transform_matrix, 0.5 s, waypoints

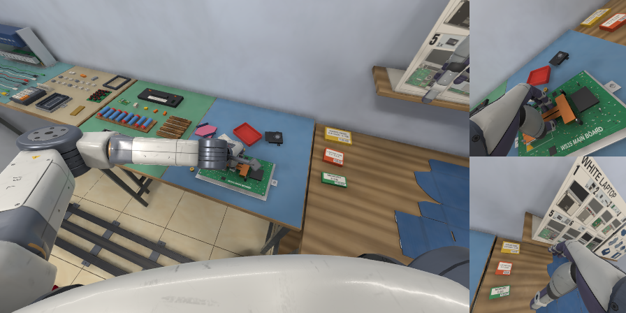R 411 -450 366, 0 0 -100, 62 -79 0, 96, tips 15 -12 123, 21 106 124, 4 106 125, -13 107 122, -28 104 102. L 462 -41 48, 1 -5 -100, -91 41 -3, 19, tips 15 -28 124, 24 -62 126, 6 -63 125, -10 -40 62, -21 -40 56. Base. Head -5 54. Camera 123 -7 564, 59 -5 -81, -9 -100 0
right matrix: 0.786 0.618 0.001 0.411 0.618 -0.786 0.002 -0.450 0.002 -0.001 -1.000 0.366; gripper: 0.096; thumb: 0.015 -0.012 0.123; index: 0.021 0.106 0.124; middle: 0.004 0.106 0.125; ring: -0.013 0.107 0.122; little: -0.028 0.104 0.102
left matrix: -0.414 -0.910 0.013 0.462 -0.910 0.413 -0.045 -0.041 0.036 -0.030 -0.999 0.048; gripper: 0.019; thumb: 0.015 -0.028 0.124; index: 0.024 -0.062 0.126; middle: 0.006 -0.063 0.125; ring: -0.010 -0.040 0.062; little: -0.021 -0.040 0.056
base: 0.000 0.000 0.000
head: -0.089 0.941

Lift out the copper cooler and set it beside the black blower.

right matrix: 0.786 0.618 0.001 0.410 0.618 -0.786 0.001 -0.450 0.002 -0.001 -1.000 0.366
left matrix: -0.414 -0.910 0.013 0.463 -0.910 0.413 -0.046 -0.041 0.036 -0.031 -0.999 0.073; gripper: 0.005; thumb: 0.017 -0.043 0.120; index: 0.023 -0.055 0.124; middle: 0.006 -0.057 0.122; ring: -0.010 -0.041 0.057; little: -0.021 -0.040 0.053
base: 0.000 0.000 0.001
